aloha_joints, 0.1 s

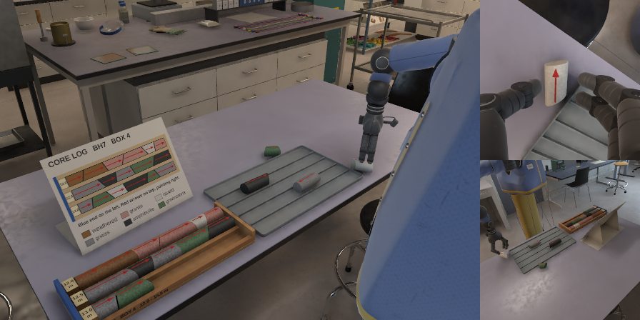R joints 95 107 -115 111 -72 -9 -6, 342 -775 80, 0 -1 -100, -15 99 -1, 48, tips 0 -36 177, 15 34 178, -15 34 178. Torso joints 753. Base. Camera 102 650 857, 42 -75 -51, -87 -49 0
[1.651, 1.866, -2.002, 1.932, -1.250, -0.159, -0.100, 0.31, 0.000, -0.036, 0.177, 0.015, 0.034, 0.178, -0.015, 0.034, 0.178, 0.753, 0.000, 0.000, 0.000]

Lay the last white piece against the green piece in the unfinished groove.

[1.638, 1.854, -2.031, 1.902, -1.197, -0.153, -0.131, 0.29, 0.000, -0.033, 0.176, 0.015, 0.032, 0.178, -0.015, 0.032, 0.178, 0.753, 0.000, 0.000, 0.000]
